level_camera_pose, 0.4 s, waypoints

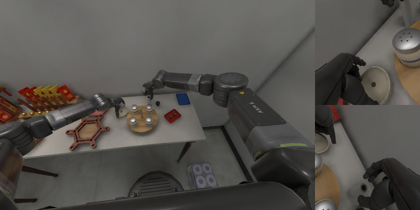R -59 557 532, 0 100 0, -65 0 76, 38, tips 15 20 125, 23 73 125, 6 73 125, -10 40 67, -21 39 59. L -250 621 464, 0 100 0, -17 0 -99, 72, tips 15 12 123, 16 -105 124, 6 -44 75, -10 -40 66, -22 -39 60. Base. Head -6 50. Camera 654, 0 78 63, 100 0 0
R485639383500600500435500576038t500500500i500500500m500500500r500500500l500500500 L437655366500600500483500401072t500500500i500500500m500500500r500500500l500500500 B500500500 E500500

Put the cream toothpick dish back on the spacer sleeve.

R485643383500600500435500576038l501499499 Li500500501 E500499
